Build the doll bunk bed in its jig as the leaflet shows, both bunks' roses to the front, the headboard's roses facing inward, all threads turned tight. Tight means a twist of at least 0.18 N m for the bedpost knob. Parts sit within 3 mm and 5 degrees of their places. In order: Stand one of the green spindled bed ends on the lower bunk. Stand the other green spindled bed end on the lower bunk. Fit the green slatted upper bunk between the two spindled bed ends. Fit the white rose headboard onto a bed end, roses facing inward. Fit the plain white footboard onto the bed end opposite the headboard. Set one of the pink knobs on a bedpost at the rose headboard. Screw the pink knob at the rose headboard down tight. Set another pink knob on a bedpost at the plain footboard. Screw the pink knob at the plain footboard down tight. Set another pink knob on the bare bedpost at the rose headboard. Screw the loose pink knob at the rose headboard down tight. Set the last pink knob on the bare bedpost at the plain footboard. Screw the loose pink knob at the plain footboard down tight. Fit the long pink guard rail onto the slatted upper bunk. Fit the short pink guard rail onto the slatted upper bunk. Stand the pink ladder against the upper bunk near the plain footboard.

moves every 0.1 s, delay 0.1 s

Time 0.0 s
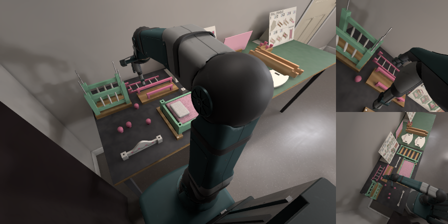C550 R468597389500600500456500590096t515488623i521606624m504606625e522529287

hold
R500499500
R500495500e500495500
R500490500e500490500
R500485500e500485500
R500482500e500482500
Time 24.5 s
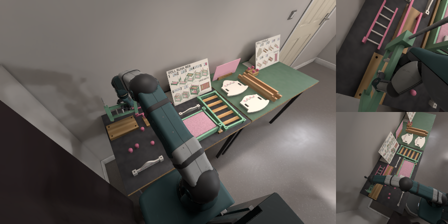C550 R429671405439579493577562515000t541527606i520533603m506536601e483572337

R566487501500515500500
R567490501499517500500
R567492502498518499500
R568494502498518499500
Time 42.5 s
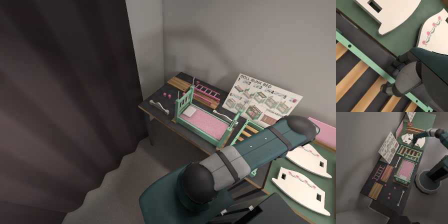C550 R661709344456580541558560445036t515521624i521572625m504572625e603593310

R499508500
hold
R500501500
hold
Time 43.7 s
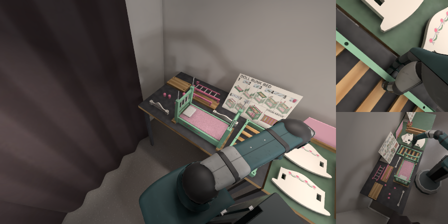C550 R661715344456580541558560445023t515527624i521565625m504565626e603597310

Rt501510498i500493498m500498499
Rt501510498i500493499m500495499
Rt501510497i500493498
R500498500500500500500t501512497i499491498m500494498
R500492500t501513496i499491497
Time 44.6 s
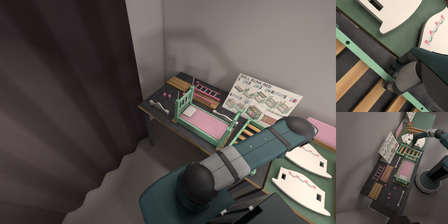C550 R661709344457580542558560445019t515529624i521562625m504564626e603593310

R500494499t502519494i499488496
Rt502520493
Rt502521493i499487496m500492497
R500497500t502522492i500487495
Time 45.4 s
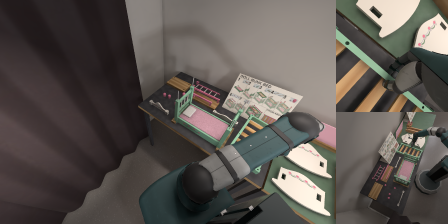C550 R661699345455580541558561445016t516531624i521561625m504563625e601587309

R502437506498497506500t502524490m500491496
R502435507498497507500
R502433507498496507500
R502433506498495507500t502521492
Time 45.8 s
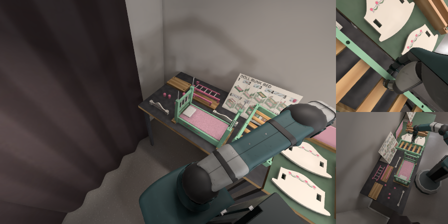C550 R661673348448577536556563446014t515533623i521561625m504563625e597577309

R501433507498495507500
R499436509498494507500m500492497
R494439513499493506500t502520492i499485494
R488445516500491505500t502519493i499486495m500493498
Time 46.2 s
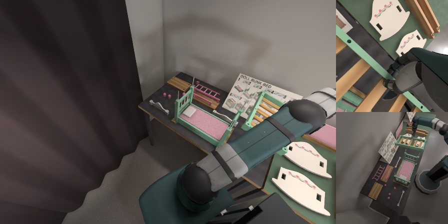C550 R661646352439574530554566448014t516533623i521561625m504562624e595574310

R479456522501487504500t501518493
R470466528501484503500m500494498
R461477534503480502500t500517494i500487495m500495498
R455485537504477500500t500516494m500496498
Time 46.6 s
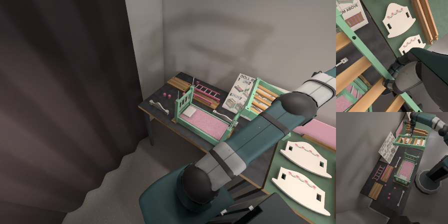C550 R650629363432571518561568459014t516533623i521562625m504561624e591572315

R451490539505474500500t499515495i500488496
R451493539505474500500m501497499
R451495540505473500500t499517494i499487495
R451495540505472499500
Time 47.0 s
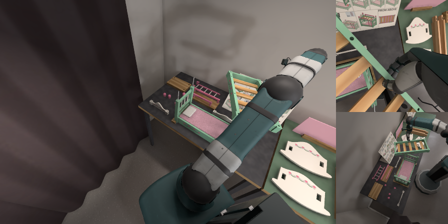C550 R629625380431572496572568488015t516531624i522561625m504561624e579563322

R450495541505472499500
R450496541505472500500t501519493i499487495m500495498
R450497542504471500500t502520492i499486495
R451498543505471500500t502521492m500494498
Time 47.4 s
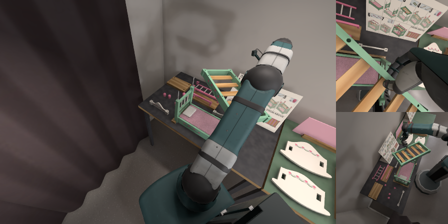C550 R608624397439575473571566523015t515532624i521561624m504562624e568559329

R451501543505472499500t502522492i499486495
R453503542504473500500i499485495
R461508535503477500500i499486495
R471514527502483500500t502521492
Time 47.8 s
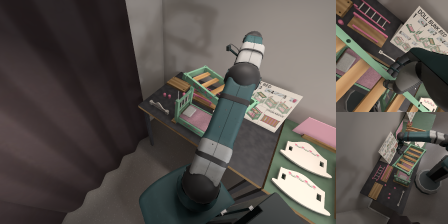C550 R588625414456578456557562554014t515532623i521560625m504562625e559563338

R483515516502490500500t502518493i500488495m500495498
R492514507501496501500t502517494i500489496
R498508502500499501500t501516494
R500503500m500496499
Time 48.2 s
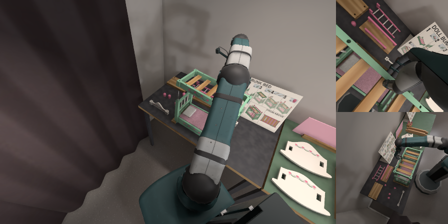C550 R582631420462580453550560562015t516532624i521561624m504562624e555567343

Rt500518493
R500499499499500501500t500519493i500488496m500495499
Rt500520492i500487495
hold
Rt500519493
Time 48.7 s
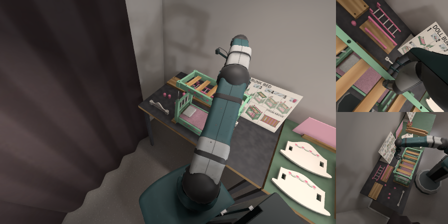C550 R582632421462580453550561562014t516532623i521560624m504562624e555567343

hold
R500499499499500501500i499488496
R500499498
Rt500517494i499489497m501496499
R500499499499500501500
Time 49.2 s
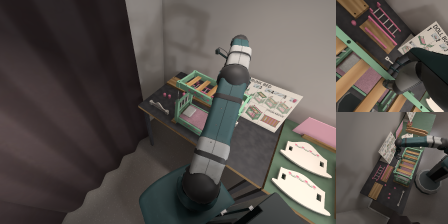C550 R582632420462579452550561562014t516532623i521560624m504562625e555567343

Rt500516494i500490496
Rt500515495i500491497m500497499
R500499499t499513496i500492497
R500498499500500501500
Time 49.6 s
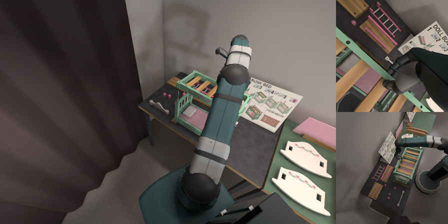C550 R582632420462579452550561562015t515531624i521560625m504562625e555567343

R500496499502500500500t500515495
R501495499503499499500
R501495499504499499500t502507498i500494499m500496499
R500496499505499498500t501500501i500499500m500498500
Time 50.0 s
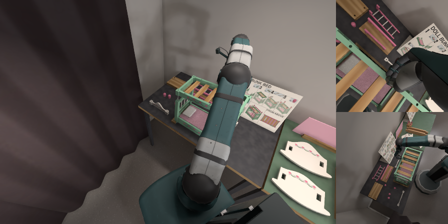C550 R582630420464581454550558564000t515543620i521554623m504559624e555565342

R500496500505499498500t500489505i500507503m500503502
R500497500t500489504
R501498500502500499500
Ri500502500m500501500
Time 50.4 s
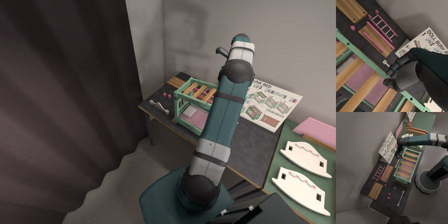C550 R583629420466584458551554568012t515534624i521560626m504561626e553561339

hold
hold
R490502508499501501500t500493500i500508500m500508500
R480503515499502501500t500489500i500511500m500511500
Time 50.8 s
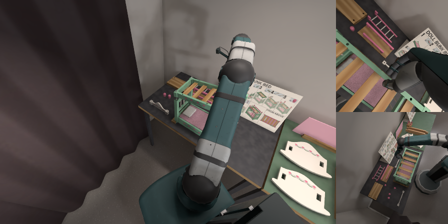C550 R583629420466585459551553568015t515532625i521562625m504562625e553560339

R474505519499503501500
R474506519499503501500
R476510518499502501500
R479515517
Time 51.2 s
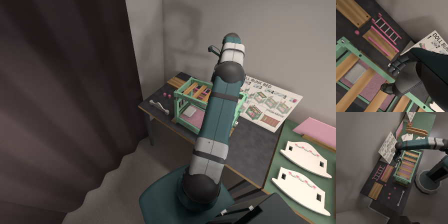C550 R574631427464584459553555565035t515522625i521572625m504572625e550565344

R483520513499500500500
R488522508
R494519504500500500500
R498514501
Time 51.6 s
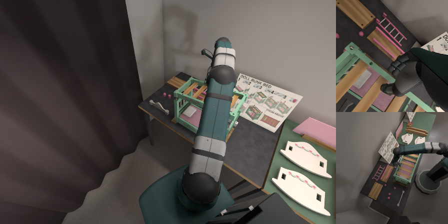C550 R566639433463583458552556564036t515521625i521572625m504572625e548572349

R500507499
hold
R501500500
hold
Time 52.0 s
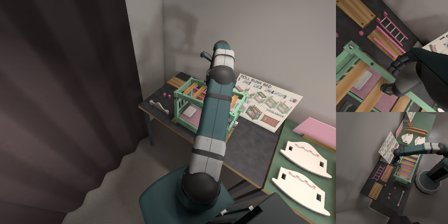C550 R566642433463583458552556564036t515521625i521572625m504572625e548572349

hold
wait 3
R500500501
hold
hold
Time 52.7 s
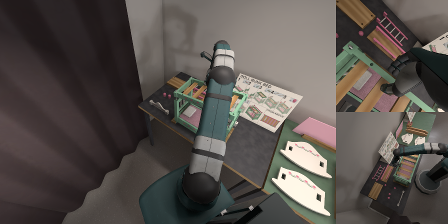C550 R566642433463583458552556564036t515521625i521572625m504572625e548572349

hold
R500500499t500507500i500489500m500489500
R500501499
R500502499t500506500i500495500m500494500
R500503499t500505500i500499500
